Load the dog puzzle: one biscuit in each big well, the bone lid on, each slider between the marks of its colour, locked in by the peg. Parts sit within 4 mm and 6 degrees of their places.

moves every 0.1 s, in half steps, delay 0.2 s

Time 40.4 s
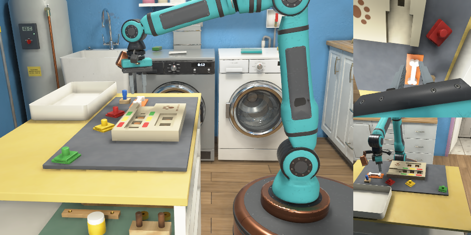C518 R457575574500600500402500478034

R495514551502538499500
R497516536500528500500
R500514523500518500500
hold
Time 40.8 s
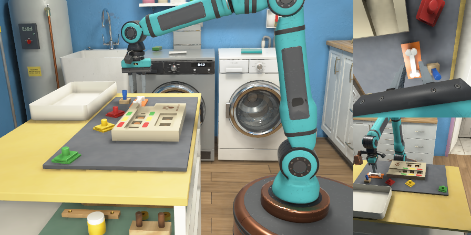C518 R456577583500600500400500501034

hold
hold
hold
hold
hold
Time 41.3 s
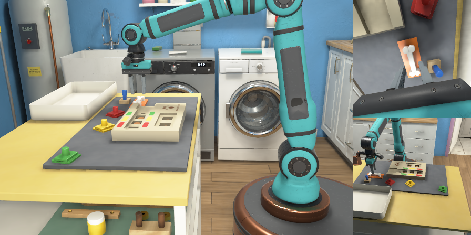C518 R456579585500600500400500507034

hold
R502506499
R502516499
R501532498
R501544498
R501542498
R502534499
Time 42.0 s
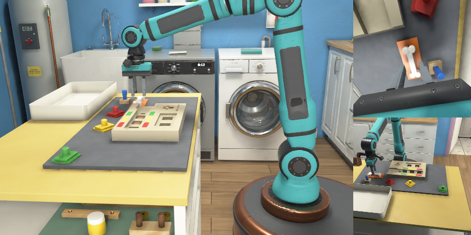C518 R456582585500600500400500507034

R502520499
R502510499
hold
hold
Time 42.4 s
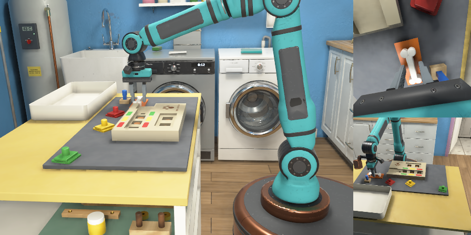C518 R456587585500600500400500507034

hold
R502498499501500502466
hold
hold
hold
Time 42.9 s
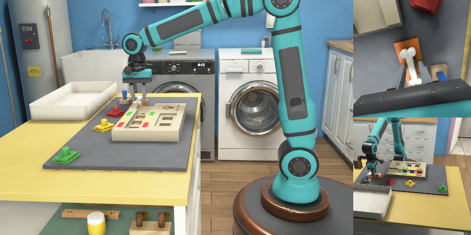C518 R456588585500600500400500507022

R502494499
R502480499
R502462499
R501432498
R501410498
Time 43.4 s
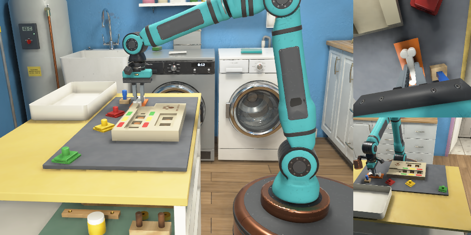C518 R456587585500600500400500507015

R505406488
R511416472
R527440439
R539458405499502498500
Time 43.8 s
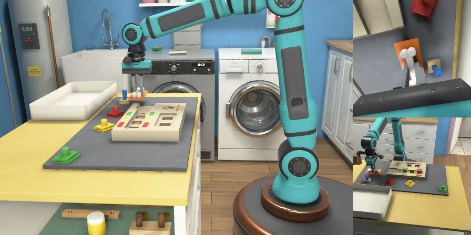C518 R456577585499600500400499507015

R552476377
R557484363
R559492356
R561496356
